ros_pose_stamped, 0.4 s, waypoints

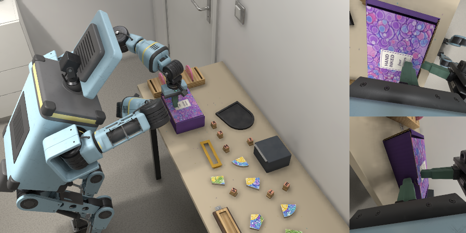R 515 10 46, 91 -1 -41, 41 1 91, 0. L 568 11 80, 0 -1 -100, -100 -1 0, 0. Base. Camera 138 -1341 1455, 21 67 -72, 94 -34 -4
right_pose: {position: {x: 0.5150, y: 0.0097, z: 0.0464}, orientation: {x: 0.594, y: 0.593, z: 0.379, w: 0.389}}
right_gripper: {position: 0.0000}
left_pose: {position: {x: 0.5679, y: 0.0106, z: 0.0802}, orientation: {x: 0.709, y: -0.705, z: 0.006, w: 0.003}}
left_gripper: {position: 0.0000}
base: {forward: 0.0000, left: 0.0000, turn_left: 0.000}

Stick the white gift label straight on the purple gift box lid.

right_pose: {position: {x: 0.5088, y: -0.0312, z: 0.0929}, orientation: {x: 0.619, y: 0.621, z: 0.332, w: 0.347}}
right_gripper: {position: 0.0035}
left_pose: {position: {x: 0.5673, y: 0.0204, z: 0.1280}, orientation: {x: 0.708, y: -0.706, z: 0.001, w: 0.006}}
left_gripper: {position: 0.0400}
